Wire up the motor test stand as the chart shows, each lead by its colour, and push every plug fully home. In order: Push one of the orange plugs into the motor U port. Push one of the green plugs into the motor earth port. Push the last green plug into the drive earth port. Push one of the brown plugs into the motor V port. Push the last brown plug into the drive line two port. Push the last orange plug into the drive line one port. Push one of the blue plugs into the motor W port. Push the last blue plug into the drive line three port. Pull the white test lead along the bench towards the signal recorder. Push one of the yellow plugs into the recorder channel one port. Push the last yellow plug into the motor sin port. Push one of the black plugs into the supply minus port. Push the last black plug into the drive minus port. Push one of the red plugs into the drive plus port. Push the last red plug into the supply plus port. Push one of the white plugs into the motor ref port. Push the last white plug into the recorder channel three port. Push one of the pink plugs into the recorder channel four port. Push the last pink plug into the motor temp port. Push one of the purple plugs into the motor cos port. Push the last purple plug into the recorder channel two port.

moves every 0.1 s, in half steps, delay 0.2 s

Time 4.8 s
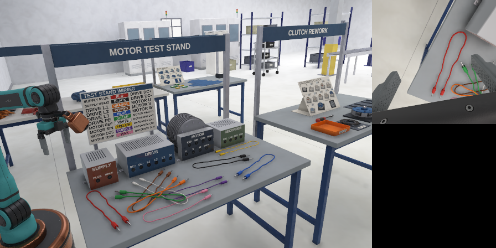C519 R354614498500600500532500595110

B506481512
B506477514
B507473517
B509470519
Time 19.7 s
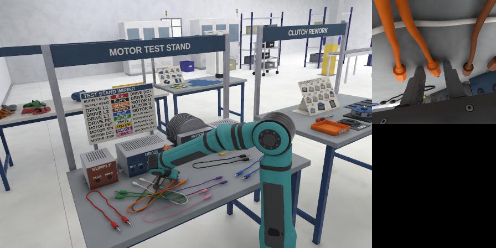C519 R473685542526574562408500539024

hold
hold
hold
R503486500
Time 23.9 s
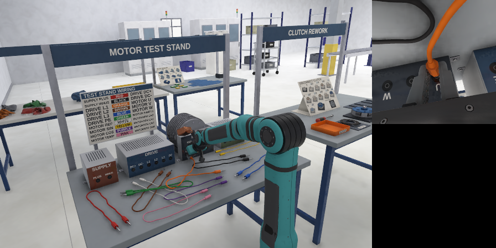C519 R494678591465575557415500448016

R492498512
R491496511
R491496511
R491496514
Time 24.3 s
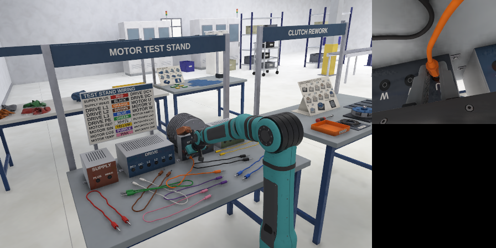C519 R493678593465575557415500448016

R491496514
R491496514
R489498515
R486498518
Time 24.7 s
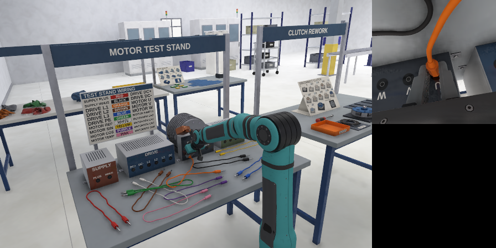C519 R492678595466575556415500448016

R486498518
R488498516
R488498516
hold
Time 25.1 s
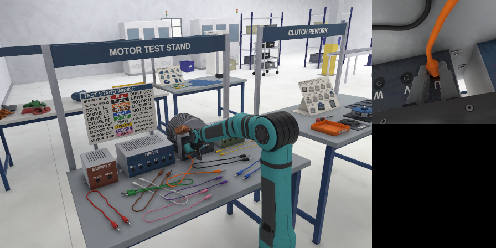C519 R491678597466575556415500448016

R489498512
hold
R489498512
hold
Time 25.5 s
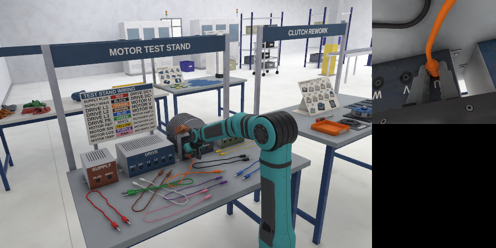C519 R491678597466576556415500448016

hold
R496498504503500500490
R499498499501500499511
R500498497
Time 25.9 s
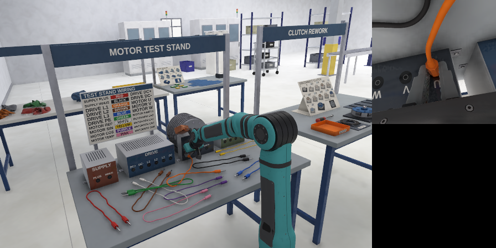C519 R491678597466576556415500448016

hold
hold
hold
hold
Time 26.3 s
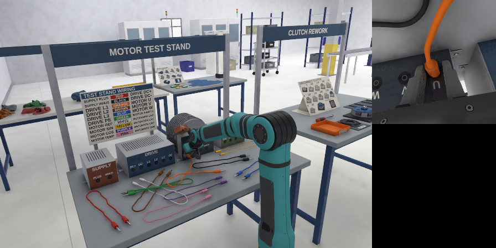C519 R490678598467576556415501448027

hold
R505484490499500501500
R508470479499498501494
R508448461499494501500
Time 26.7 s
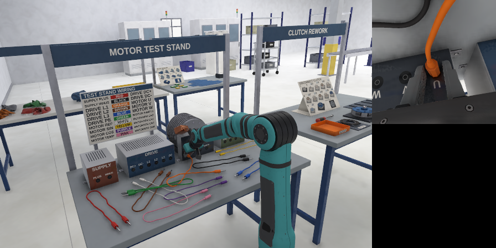C519 R491678597467576556415501448027

R498434440497486500500
R469436417496472498500
R438446400495460497500
R412466389495448497500
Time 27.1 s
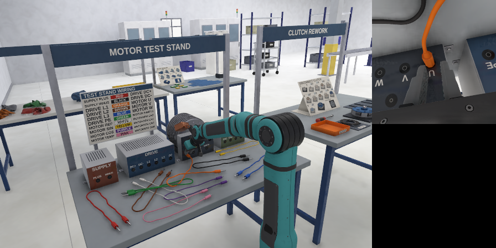C519 R491670591464576554417500444021

R396482381495442494500
R390492376495440494500
R387496373495438494500
R387496370495438494500
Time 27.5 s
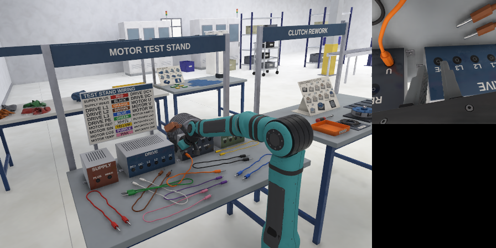C519 R479665576455579542433501426021

R387498370495438494500
R387498370495438494500
R388498372495438494500
R388500372496438493500
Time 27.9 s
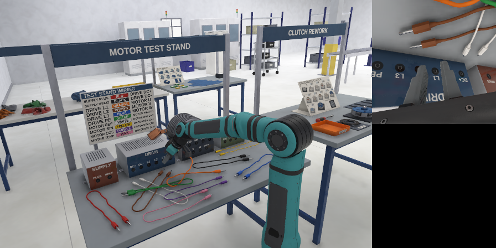C519 R459664553447582521465501406021

R390502373496438493500
R394512375498438491500
R401520382499440493500
R419528403498450494500
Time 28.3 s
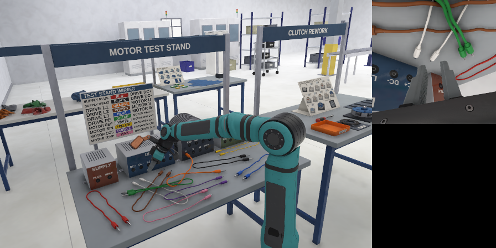C519 R443665535446584504495501400021

R442528429499464496500
R467520460499478499500
R486510481
R496502493
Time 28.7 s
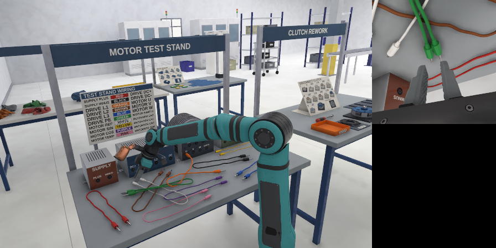C519 R427669517452587488525501403021

hold
hold
hold
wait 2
R504498502
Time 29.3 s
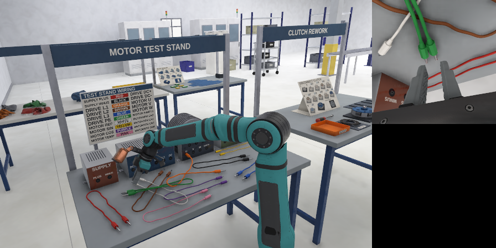C519 R426670516452587486528500404021

hold
hold
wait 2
R489502494498500504500
R472510487497498511500
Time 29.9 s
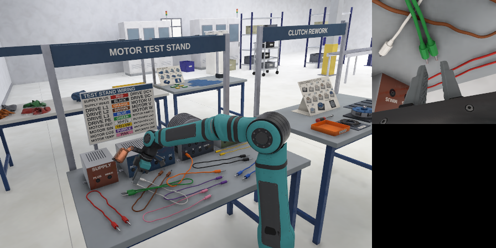C519 R426670516452587486528500404021

R449522479493498522500
R431530473491496529500
R427538472490496531500
R435544475491498529500
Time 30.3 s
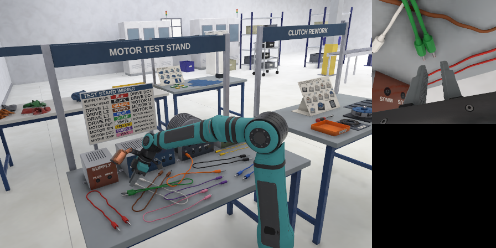C519 R421673514446582483529500404021

R457548482
R478548490498500513500
R493538495
R499526499
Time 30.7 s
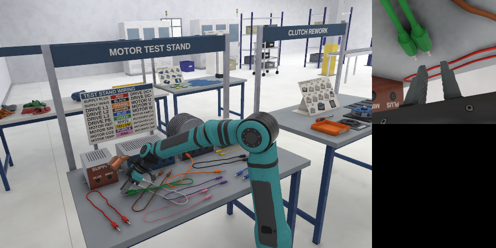C519 R411680510435573479530500405021

hold
R501504499
hold
hold
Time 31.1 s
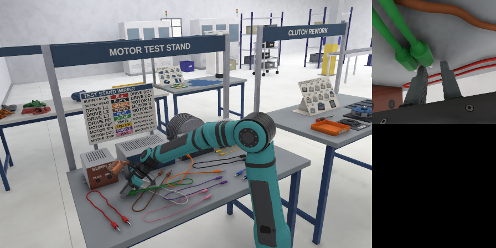C519 R410685510434572479530500405021

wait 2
R505496503
R509496508
R514496509
R515498508
R515498505
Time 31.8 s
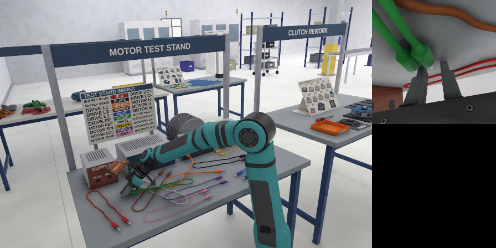C519 R410685511434572479530500405021

R517498504
R517498504
R517498504
R517498504
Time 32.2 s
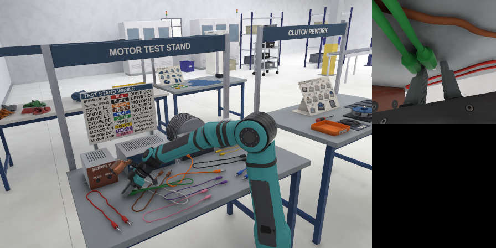C519 R412685512434572479530500405021

R515500505
R517500504
R518502505
R518502505
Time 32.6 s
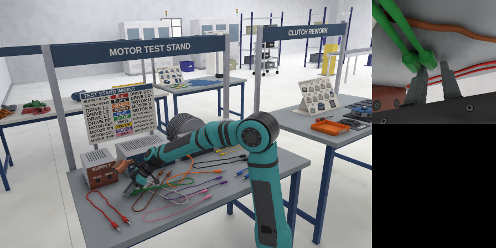C519 R415685512434572479531501405021

R518504505
R517506504
R499498499500500500500
hold
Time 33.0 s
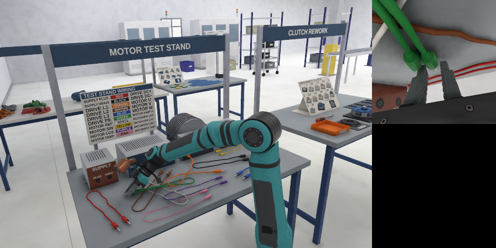C519 R417684513434572479531501405021

hold
hold
hold
hold
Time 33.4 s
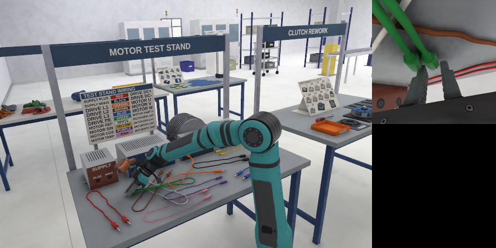C519 R417684513434572479531501405021

R501496499500500500504
hold
R503496500
hold
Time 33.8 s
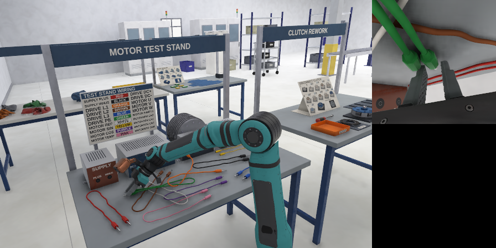C519 R417684513434572479531501405023

hold
hold
hold
R499498499500500500497
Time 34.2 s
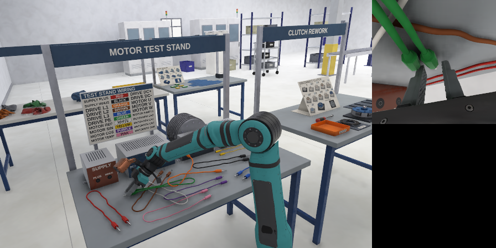C519 R417684513434572479531501405025

R493500495497500500500
R488502492
R484504491
R485504492500500500500
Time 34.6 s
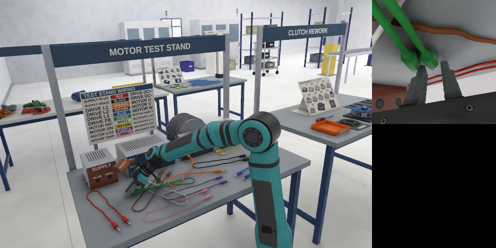C519 R416684513434572479531500405022

R486502494
hold
hold
hold
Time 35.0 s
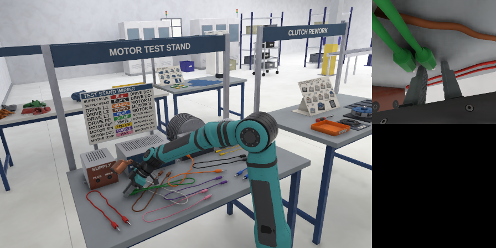C519 R413685512434572479531500405022

R503498500500500500478
hold
hold
hold
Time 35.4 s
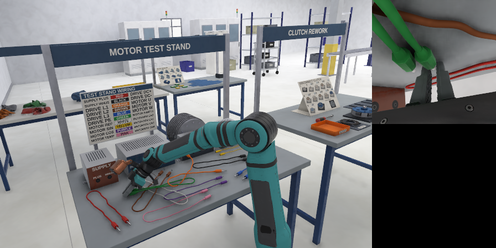C519 R413685512434572479531500405009

hold
hold
R499496496
R497494487501500501500
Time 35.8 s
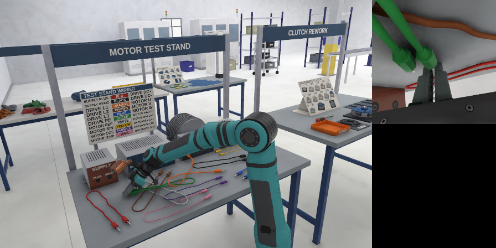C519 R413685512434572479531500405005

R491494478
R490494471
R490498471
R493500477
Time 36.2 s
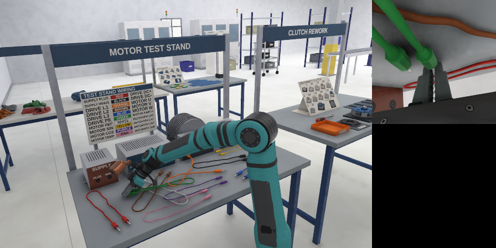C519 R412685510434572479531500405005

hold
R499498493500500500524
hold
hold
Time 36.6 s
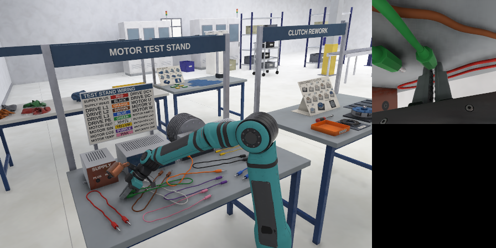C519 R410685506434572479531500405007

hold
hold
hold
R518490505499498501500
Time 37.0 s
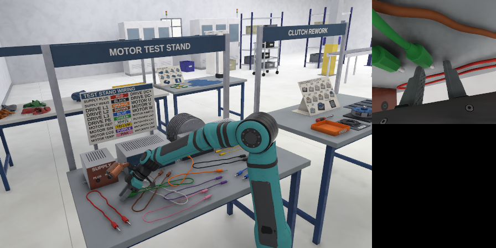C519 R410685506434572479531500405029

R535482512499494501500
R558472520499488501500
R574468526500484500500
R564482521500484500500
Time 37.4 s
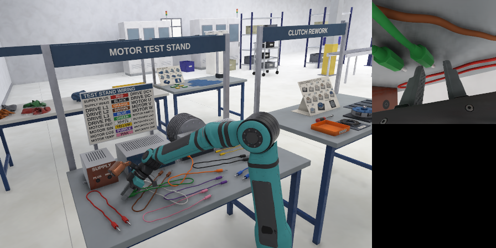C519 R413684507434572477532500405029

R542502514500488500493
R515518505
R500524500
R494518500
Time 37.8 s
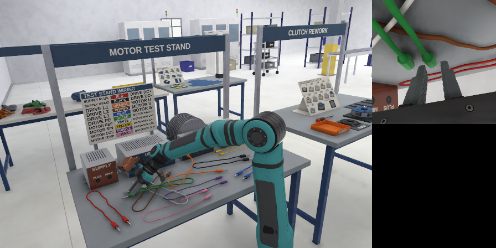C519 R422682510436571472540500408022

R494514500
hold
hold
R501496501500500500478
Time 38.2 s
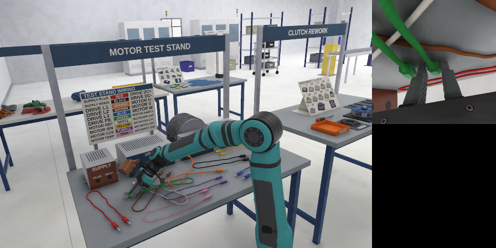C519 R421685511436572472540500409022

hold
hold
hold
hold
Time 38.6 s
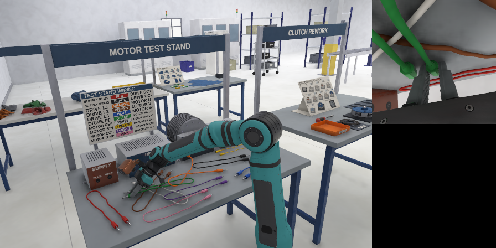C519 R421685511436572472540500409016

hold
hold
hold
R503496497
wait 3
R501498499
hold
hold
R501482499
R503466500
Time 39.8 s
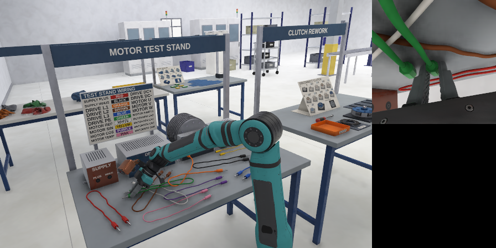C519 R421685511436572472540500409015

R511436506500506500500
R524414518500514500500
R546402537500524500500
R569404556501534501500
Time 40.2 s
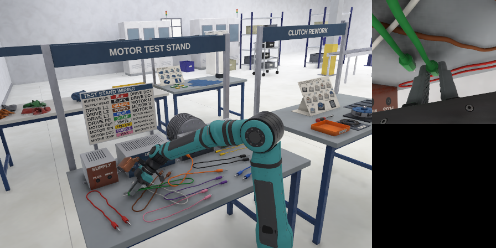C519 R422681511436572472540500408015

R592430576501540501500
R610456590501544501500
R619480600501546501500
R624492604500546500500
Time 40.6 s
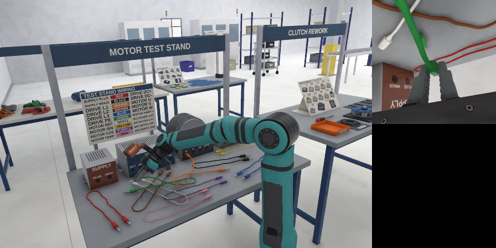C519 R431667519432571483525500403015

R628498605500546500500
R628498605501546499500
R630500607501548499500
R628498605503548500500
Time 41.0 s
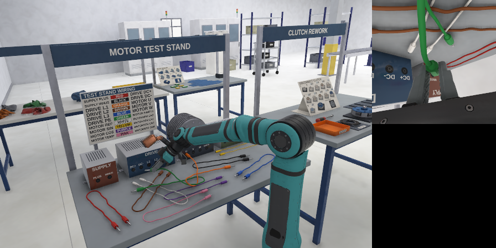C519 R450664535429571500500499400015

R630500607503548500500
R630500604503546500500
R631500605501546499500
R631500605501548499500
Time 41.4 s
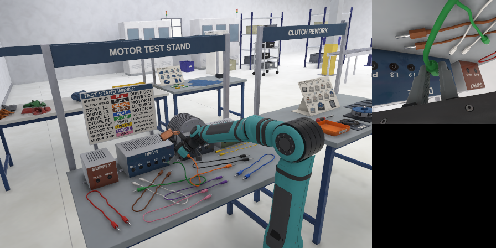C519 R471664553431570518474499404015

R631500605501548499500
R630500607501548499500
R630500607501546499500
R631500605501546499500
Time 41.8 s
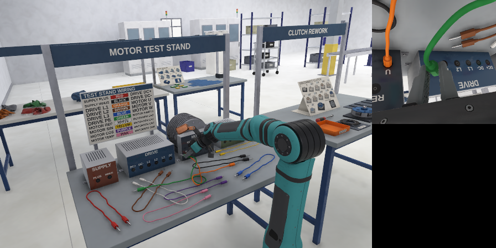C519 R492664570438570535450499414015

R630504604503548500500
R624512601503548500500
R609532596501544499500
R588550587503538497500
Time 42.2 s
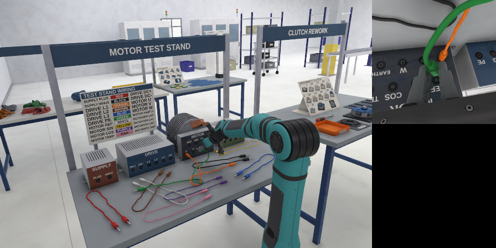C519 R510664585447570548432499427015

R554560575503528497500
R522562564
R500548545501508499500
R493532531
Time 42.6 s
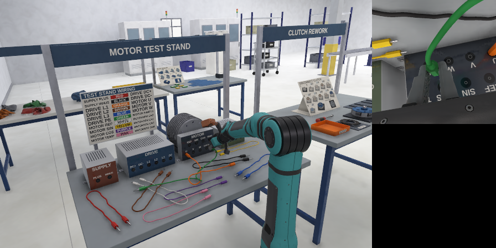C519 R528671602461569561416499446015

R494514514500502500500
hold
hold
hold
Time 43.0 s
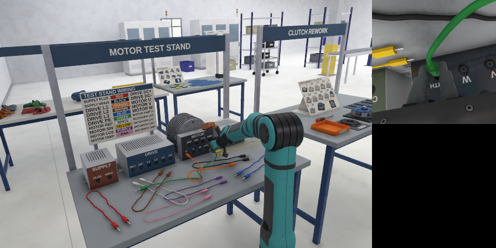C519 R528677608464569562414500450015

hold
hold
R499498499
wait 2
R497498500500500500505
R496498504
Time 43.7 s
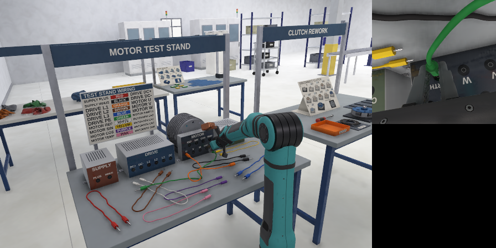C519 R528678608464569562414500450015

R493498507501500499500
R491498511
R491498511
R492498512
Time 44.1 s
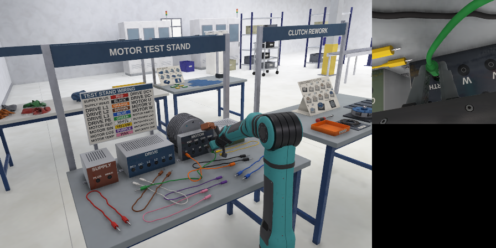C519 R527678609464569562414500450016

R492498512
R492498512
R491498511
R492498509
